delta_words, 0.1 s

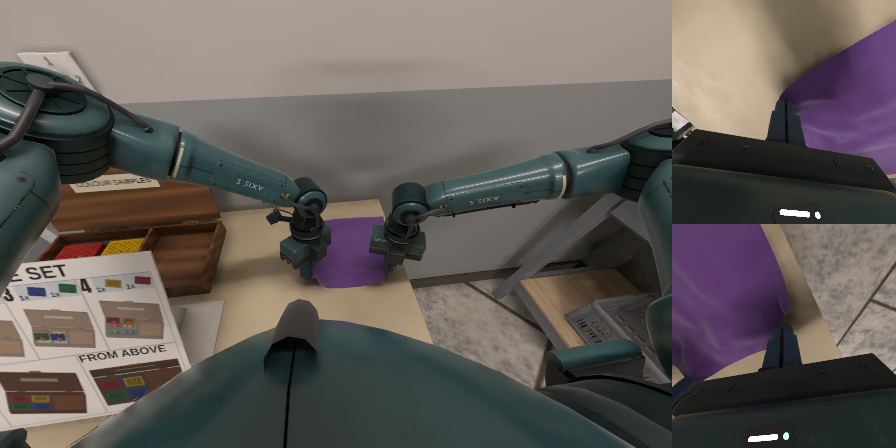R 131 483 295, 0 100 0, 98 0 -20, 2. L -70 479 274, -8 98 -19, 64 20 74, 1. Base. Head -8 48. Camera 527, 0 74 67, 100 0 0

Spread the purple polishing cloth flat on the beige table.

R right 3 down 15 near 25 tipnear 1 open 2 L right 4 down 15 near 24 tipnear 1 close 1 B500500500 E500500
